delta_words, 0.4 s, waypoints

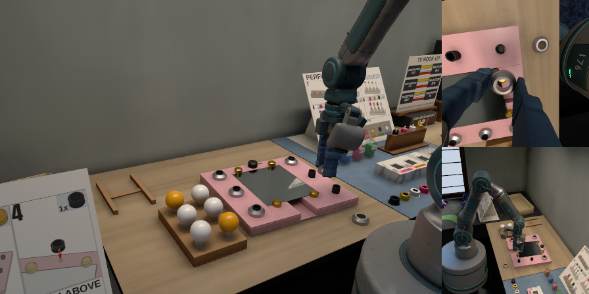R 290 403 809, -1 99 -10, 4 -10 -99, 40. Base. Camera 514, 1 39 92, 100 -4 0

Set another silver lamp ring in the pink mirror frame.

R right 44 down 31 away 26 tipright 1 close 10 B500500500
